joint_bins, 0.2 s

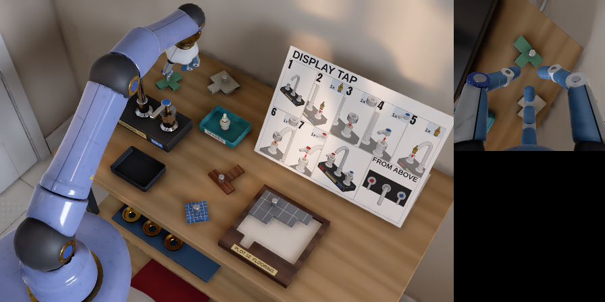R joints -6 53 2 59 22 57 -2, 702 159 101, 17 36 -92, 99 -7 15, 30, tips 0 -23 146, 19 11 146, -20 11 147. Torso joints 490. Base. Camera -199 -572 1212, 51 32 -79, 53 -85 0

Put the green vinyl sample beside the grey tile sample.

125 147 135 104 125 132 111 53 128 128 128 128 128 128 128 128 128 128 128 128 128
